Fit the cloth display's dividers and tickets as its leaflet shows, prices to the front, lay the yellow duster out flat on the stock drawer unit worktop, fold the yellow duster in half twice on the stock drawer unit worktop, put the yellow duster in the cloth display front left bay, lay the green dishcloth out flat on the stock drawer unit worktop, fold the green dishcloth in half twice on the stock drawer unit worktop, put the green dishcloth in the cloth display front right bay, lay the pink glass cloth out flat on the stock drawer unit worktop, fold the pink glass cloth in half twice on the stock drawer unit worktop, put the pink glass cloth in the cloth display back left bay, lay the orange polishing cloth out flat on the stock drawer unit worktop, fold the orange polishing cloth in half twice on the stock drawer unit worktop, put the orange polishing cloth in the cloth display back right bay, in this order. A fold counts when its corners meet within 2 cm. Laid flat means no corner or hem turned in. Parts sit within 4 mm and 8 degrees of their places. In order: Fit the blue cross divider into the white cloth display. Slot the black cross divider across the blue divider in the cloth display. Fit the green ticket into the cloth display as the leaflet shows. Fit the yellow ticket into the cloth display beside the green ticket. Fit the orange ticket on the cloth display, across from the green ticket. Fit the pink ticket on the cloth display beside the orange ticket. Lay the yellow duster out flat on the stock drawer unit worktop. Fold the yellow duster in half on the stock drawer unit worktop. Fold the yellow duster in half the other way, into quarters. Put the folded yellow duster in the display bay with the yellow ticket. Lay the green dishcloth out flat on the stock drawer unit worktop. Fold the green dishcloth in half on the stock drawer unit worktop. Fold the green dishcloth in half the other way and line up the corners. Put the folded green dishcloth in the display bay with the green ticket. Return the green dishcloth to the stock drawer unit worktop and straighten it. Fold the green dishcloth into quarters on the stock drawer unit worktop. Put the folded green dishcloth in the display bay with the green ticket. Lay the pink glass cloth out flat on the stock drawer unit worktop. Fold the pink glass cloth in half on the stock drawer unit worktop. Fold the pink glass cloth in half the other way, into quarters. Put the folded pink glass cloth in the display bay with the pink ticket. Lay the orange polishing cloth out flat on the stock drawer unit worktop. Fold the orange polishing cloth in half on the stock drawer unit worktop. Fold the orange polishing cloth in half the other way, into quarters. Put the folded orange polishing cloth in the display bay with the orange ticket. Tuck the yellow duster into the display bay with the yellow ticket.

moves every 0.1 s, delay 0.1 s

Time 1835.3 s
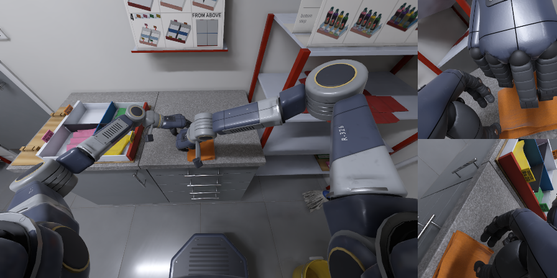C552 R483637344520593532403516516028t515526624i523570625m507569625r490540566l479539559e568547316 L474639364534593511412536470032t515477624i523430625m506430625r490459566l479461559e397594284 E500552

R514496499497510510500i501502501m500501501e525505495 L494496494501491499500
R515496499496510510500t500503500i500499500m500499500r500500499e527508493 L494496494500490499500
R515497499496510510500t500499500m501500500e527510492 L495498493500490500500
R516498500498510510500i500498500 L497498493500491500500
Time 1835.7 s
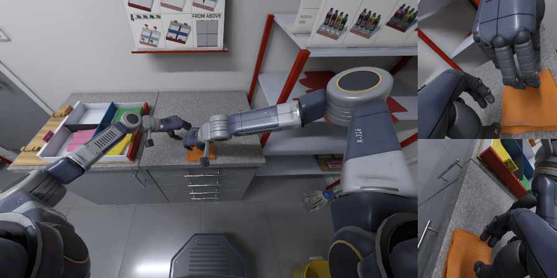C552 R489636344510596525405502530029t515526624i524571625m506569625r490540566l479539559e579550313 L471638362533593517418537457030t515476624i523431625m506431625r490459566l479461559e392594277 E500552

R518500501500510510500 L500499492500492500500
R519502502500510510500r500500501 L501500492500492500500e492491494
R519501502500510510500 L501499492500492500500e491488495
R519501502500510510500 L501499491500492501500e492488496
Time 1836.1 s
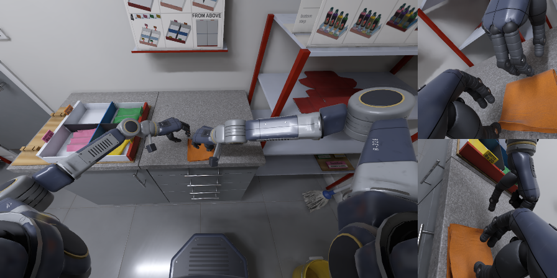C552 R496636345499597522411488545030t515524624i524569625m507569625r490540566l479539559e593561307 L470638359530593521424537447030t515476624i523431625m506431625r490459566l479461559e388591273 E500552

R518501502500510510500 L501499491500492501500e492486498
R518501502500511510500 L501499492501491500500e492481501
R518501502500511510500 L500500491501492500500e492479503
R518500502500510510500 L500500490500492500500e495486501
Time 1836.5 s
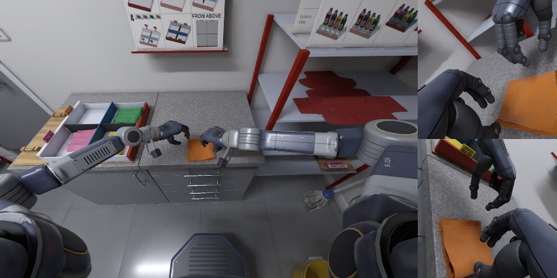C552 R503637346487596523422476558030t515524624i524569625m507569625r490540566l479539559e604576296 L470638356527593525431537438030t515476624i523431625m506431625r490459566l479461559e384583273 E500552

R517500502500510510500 L501499491499492500500e497496498
R514500501500508508500 L502498493500494499500e500508494
R509501500500505505500 L501499495500496500500e502516491
R504500500500503502500 L500499498500497500500e503511495
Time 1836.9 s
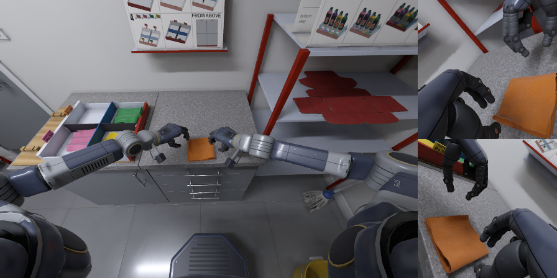C552 R509637347478594525435466568030t515524624i524569625m507569625r490540566l479539559e610585286 L470638353525593528438537431030t515476624i523431625m506431625r490459566l479461559e384585270 E500552

Le501503499
R500500499500500500500
hold
hold
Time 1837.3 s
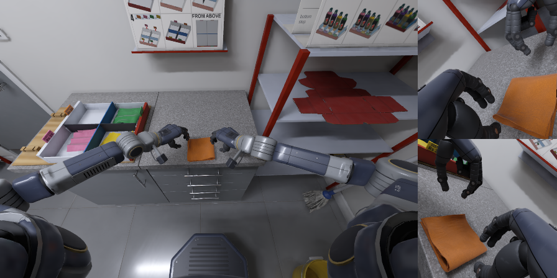C552 R510637348477594526436466569030t515524624i524569625m507569625r490540566l479539559e610586285 L470638353524593528439537430030t515476624i523431625m506431625r490459566l479461559e384587269 E500552

hold
R500502496501500501500t500499500i500501500m500501500 L502502495501500499500t500501500i500499500m500499500
R499505494502500503500t500497500i500503500m500504500 L503504491502500498500t500503500i500497500m500497500
R499507491504500504500 L505506486504499497500
